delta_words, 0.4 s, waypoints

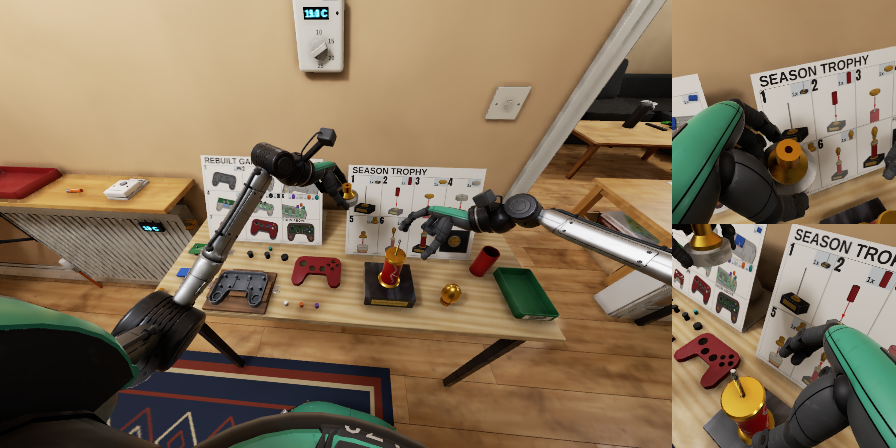R 194 424 374, -57 80 -18, -30 0 95, 81, tips 15 -1 125, 24 94 125, 6 95 125, -10 41 66, -22 39 59. L 24 346 454, 59 81 -7, -11 0 -99, 34, tips 14 -13 124, 15 -79 125, 6 -45 63, -10 -42 56, -22 -41 51. Base. Camera 626, -1 70 72, 100 1 0

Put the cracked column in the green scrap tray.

R right 1 down 1 tipaway 0 close 1t500500500i500500500m500500500r500500500l500500500 L left 5 up 1 away 3 tipaway 0 close 14t502485498i502515498m500500500r500500500l501501501 B501500500
